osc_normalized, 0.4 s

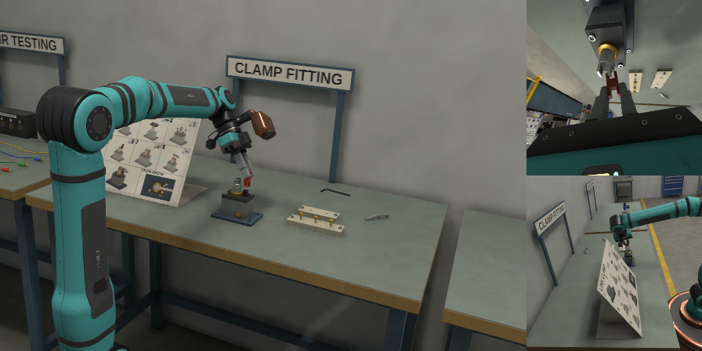R 566 -144 998, -19 -57 -80, 97 0 -23, 19. Camera -683 -714 1482, 87 36 -34, 40 -91 5

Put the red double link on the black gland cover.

[-0.002, 0.001, -0.011, 0.000, 0.000, 0.000, 1.00]
